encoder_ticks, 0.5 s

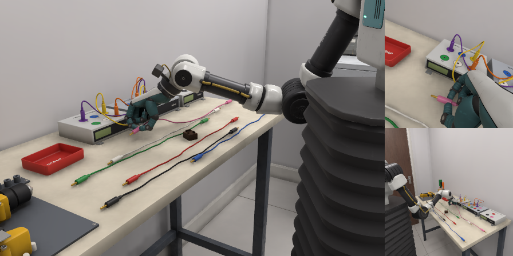R joints 16 13 94 10 -65 36, 560 -299 23, 19 31 -93, 88 -47 2, 0, tips 18 35 106, 19 57 108, 7 44 64, -10 42 58, -22 41 52. Torso joints 362. Base. Camera 364 706 390, 4 -94 -33, -100 -4 -1
2233,2196,3114,2166,1304,2456,0,18,35,106,19,57,108,7,44,64,-10,42,58,-22,41,52,362,0,0,2048

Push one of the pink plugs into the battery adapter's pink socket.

2280,2286,3175,2086,1117,2323,0,19,41,103,20,52,105,7,45,63,-10,43,57,-21,42,52,362,0,0,2048
